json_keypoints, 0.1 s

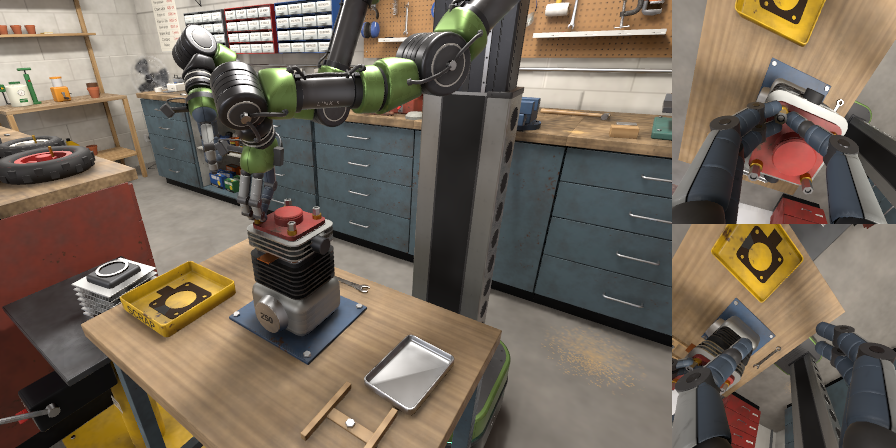R 535 -335 309, 0 0 -100, -59 -81 0, 70, tips 0 -45 145, 12 43 147, -12 43 146. L 582 -141 252, 5 -14 -99, -95 -32 0, 3, tips 0 10 145, 12 -11 147, -12 -9 146. Base. Camera 1027 395 549, -71 -56 -44, -61 79 -4
{"right": {"points": [534.4, -334.7, 429.5, 561.4, -298.3, 309.5, 507.9, -371.0, 309.4], "thumb": [0.0, -44.7, 145.3], "index": [11.5, 42.8, 146.8], "middle": [-11.5, 42.6, 146.5]}, "left": {"points": [576.5, -124.5, 370.4, 571.6, -145.0, 251.7, 593.3, -137.6, 251.7], "thumb": [0.0, 10.1, 144.9], "index": [11.5, -11.2, 147.2], "middle": [-11.5, -8.6, 146.2]}, "base": [0.0, 0.0, 0.000]}

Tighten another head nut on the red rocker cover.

{"right": {"points": [534.4, -334.9, 429.3, 561.4, -298.4, 309.4, 507.8, -371.3, 309.2], "thumb": [0.0, -44.8, 145.3], "index": [11.5, 43.1, 146.9], "middle": [-11.5, 42.9, 146.5]}, "left": {"points": [575.2, -127.2, 371.3, 571.5, -149.0, 252.7, 594.9, -137.7, 252.7], "thumb": [0.0, 11.7, 144.9], "index": [11.5, -13.8, 147.2], "middle": [-11.5, -11.1, 146.2]}, "base": [-0.1, -0.1, 0.000]}
